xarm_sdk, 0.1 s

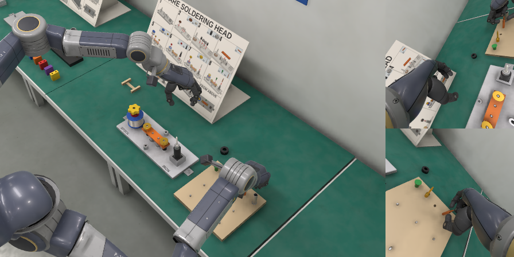R 605 -336 44, 0 0 -100, 97 26 0, 9, tips 17 29 107, 18 64 108, 6 43 74, -10 41 66, -22 39 59. L 650 -15 133, 0 0 -100, -80 60 0, 48, tips 15 -15 124, 24 -78 125, 6 -78 125, -10 -40 66, -21 -39 60. Base. Camera 10 -756 1097, 45 49 -74, 73 -68 0
right.set_servo_cartesian([605.4, -335.6, 43.9, 179.9, 0.1, 104.8])
right.set_gripper_position(83)
right.move_thumb(17.4, 29.4, 106.8)
right.move_index(18.1, 64.3, 108.1)
right.move_middle(6.5, 43.3, 73.7)
right.move_ring(-10.3, 40.6, 65.5)
right.move_little(-21.9, 39.3, 59.1)
left.set_servo_cartesian([650.0, -15.1, 133.4, 179.9, 0.0, -126.8])
left.set_gripper_position(426)
left.move_thumb(14.8, -15.0, 124.5)
left.move_index(23.7, -78.0, 125.0)
left.move_middle(6.3, -78.4, 124.9)
left.move_ring(-9.8, -39.8, 66.5)
left.move_little(-21.1, -38.8, 59.6)
base.move(0.0, 0.0, 0.0)

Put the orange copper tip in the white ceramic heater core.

right.set_servo_cartesian([605.7, -335.7, 34.8, 179.9, 0.2, 104.8])
right.set_gripper_position(86)
right.move_middle(6.5, 43.4, 73.5)
right.move_ring(-10.4, 40.7, 65.0)
right.move_little(-21.6, 39.3, 59.2)
left.set_servo_cartesian([650.0, -15.1, 133.2, 179.9, 0.0, -126.8])
left.set_gripper_position(433)
left.move_thumb(14.9, -14.5, 124.1)
left.move_index(23.8, -77.6, 125.0)
left.move_middle(5.6, -78.0, 124.9)
left.move_ring(-9.9, -39.8, 66.3)
left.move_little(-20.9, -38.7, 59.7)
